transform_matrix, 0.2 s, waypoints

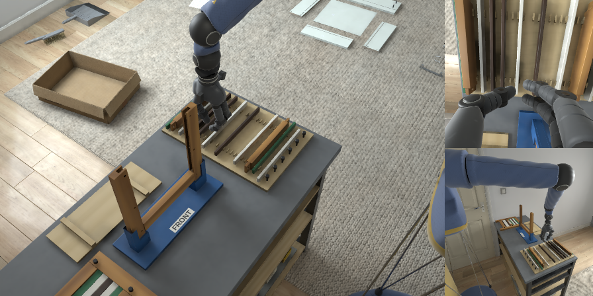R 825 -152 110, 0 0 -100, -99 13 0, 12, tips 0 -17 174, 15 17 177, -15 17 177. Base. Camera 262 712 1189, 33 -55 -76, -87 -49 -2
matrix: -0.125 -0.992 0.003 0.825 -0.992 0.125 -0.003 -0.152 0.003 -0.003 -1.000 0.110; gripper: 0.012; thumb: 0.000 -0.017 0.174; index: 0.015 0.017 0.177; middle: -0.015 0.017 0.177
base: 0.000 0.000 0.000

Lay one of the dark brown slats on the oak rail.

matrix: -0.125 -0.992 -0.002 0.797 -0.992 0.125 -0.001 -0.196 0.001 0.002 -1.000 0.101; gripper: 0.017; thumb: 0.000 -0.021 0.177; index: 0.015 0.019 0.178; middle: -0.015 0.020 0.178
